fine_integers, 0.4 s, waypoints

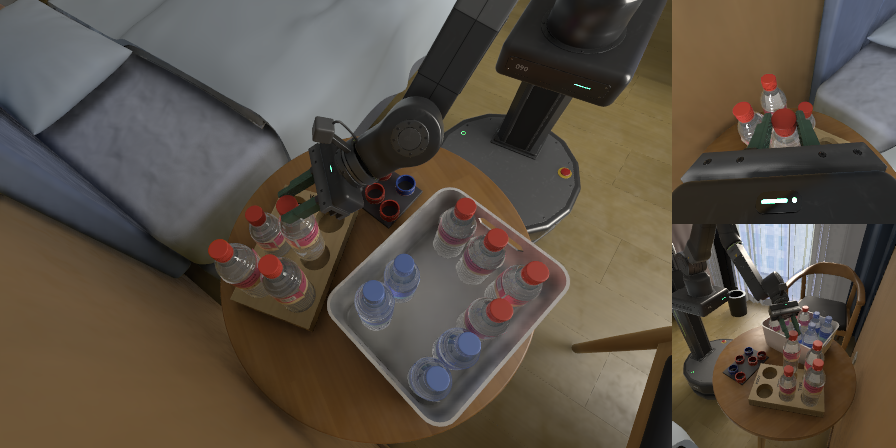R 759 -263 969, 61 -62 -50, -71 -70 0, 33. Camera 899 -9 1450, -28 -32 -90, -54 83 -12
75944,-26298,96937,22408,-9442,12947,3336

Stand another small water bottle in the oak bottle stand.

75877,-26420,93611,22417,-9438,12967,3050
